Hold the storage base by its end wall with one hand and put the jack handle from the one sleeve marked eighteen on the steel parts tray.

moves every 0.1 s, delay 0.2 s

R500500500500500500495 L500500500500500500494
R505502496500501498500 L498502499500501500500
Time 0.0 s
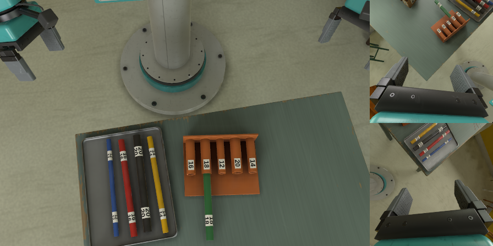C571 R427671339526584453466463414094 L582664341469578445432522570094

R514505489499502494490 L495505497501502500492
R524509481499503490500 L492510494502504500500
R533513475499505487486 L489514493503507500494
R538515471498507486500 L485518491504509500500
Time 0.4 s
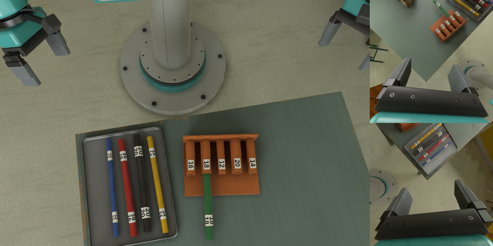C571 R433673335532581451461465415094 L580666340468579447434521572082

R540516470497508487489 L483521489504509500494
R540515470497510488500 L483523488504510501500
R539516470498511489495 L483523488504510501494
R533513475498509491500 L485519490503508501500
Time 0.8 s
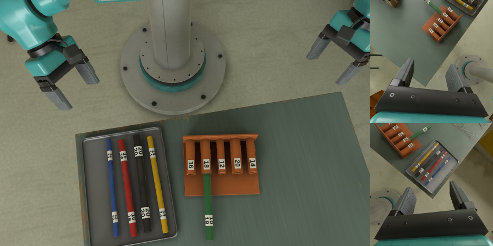C571 R450680321540572444444471422075 L573675335461582457445516582070

R523508484498507495500 L490513494502506501500
R516505489499505497500 L494508496501504501500
R514505490499504497500 L495508496501503500500
R514505490499505497500 L494508496502503500500
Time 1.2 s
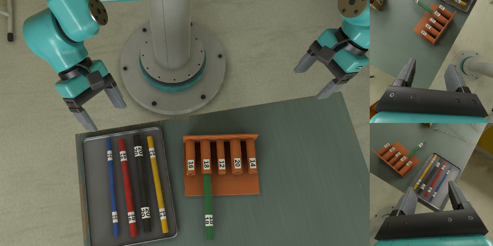C571 R460685313541567438433475430070 L568682332456582464453513587064

R514505490500505498495 L494509496502504501495
R518508487500506498500 L492512494501505501500
R524510483500509497500 L490514493501506501500
R527513480500510496495 L488517492502506501494
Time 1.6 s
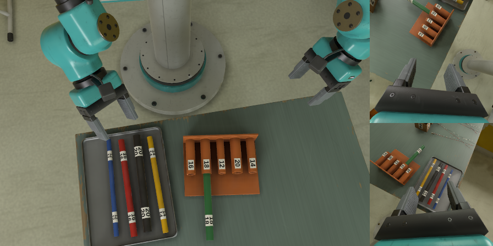C571 R467688308538564434427477436065 L565686330454583469458511590059

R531514477501512496500 L487520490502507501500
R536517474501515496495 L485522489502509502494
R539519473502516496500 L483525488503510503500
R539520474503516497496 L484525489502510503494
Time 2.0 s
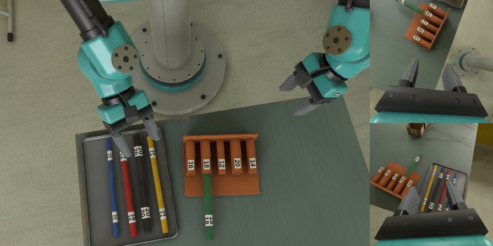C571 R480694298529563428415482451055 L559695326449583477469507595047

R538521475504516497500 L484525489501509502500
R539523476505516496495 L484524489501509503494
R536524478506516496500 L483524490502509503500
R536524480507515496500 L485524492501508503500
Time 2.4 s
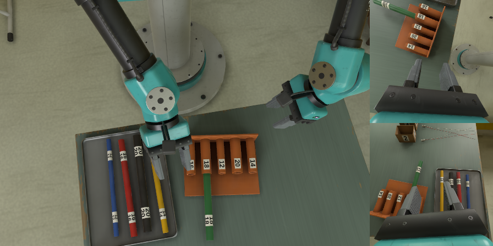C571 R497704286514567427404489472046 L552706321443581488483503598035

R534526483509514496500 L486522494501507503500
R530528487510512495500 L488519495501506503500
R520524493509509496500 L490514497501505502500
R510518499506506498500 L493509499500504502500
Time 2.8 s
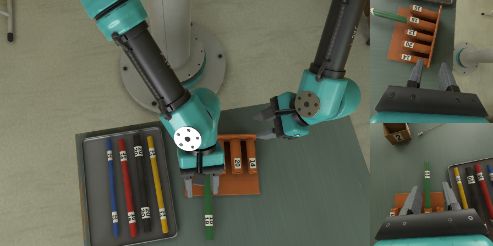C571 R512715279503575434400497493046 L545715318439579496494500600035

R503509501503502499500 L496504500500502501500
R501503500
hold
hold
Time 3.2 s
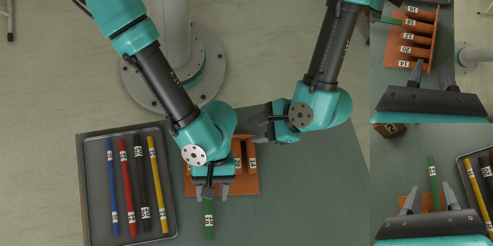C571 R515720278501579439400500498046 L543718318437578499498500600035

R498510502500501499494 L494507500500500500493
R497519503500502499490 L487515500499500500489
R497523502 L484519500
R498520502 L486517500500500500486
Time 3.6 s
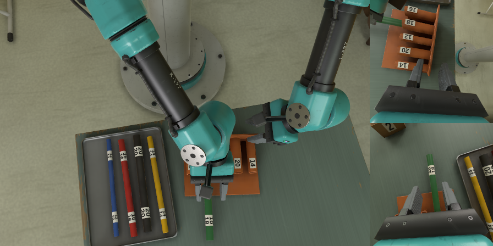C571 R514725279501579439400500499036 L540721317437578498498500600035

R499517502 L489514500
R500511502 L493508499
R500506501 L496504500
R500502500500500500497
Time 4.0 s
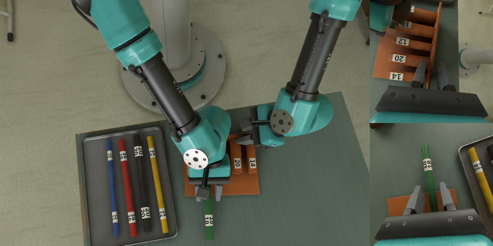C571 R514732280501579439400501499036 L536727317437578498498500600021

L500500500
L500500500500500500478
hold
hold
